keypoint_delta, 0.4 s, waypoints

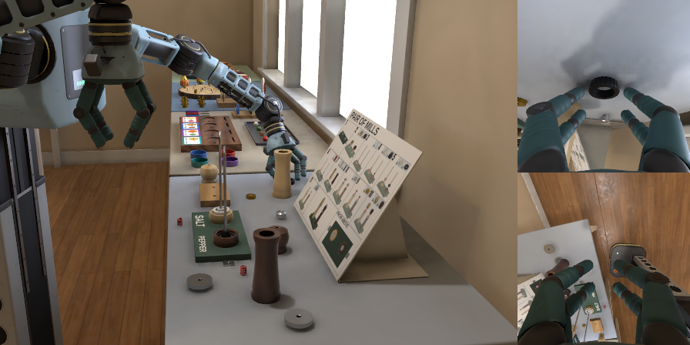R -209 201 797, 0 100 0, -100 0 5, 27, tips 18 -22 132, 19 21 131, -19 21 131, -19 -21 131. L 100 515 1558, 30 82 -49, 85 0 53, 52, tips 18 34 131, 19 -34 131, -19 -34 131, -19 34 131. Base. Camera 542, 0 31 95, 100 -1 0

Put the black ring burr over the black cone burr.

R500500499499500501499500501t500499500i500500501m500499500r500500499 L500501500489501493512501507t500491500i500509500m500509500r500491500 B500500500
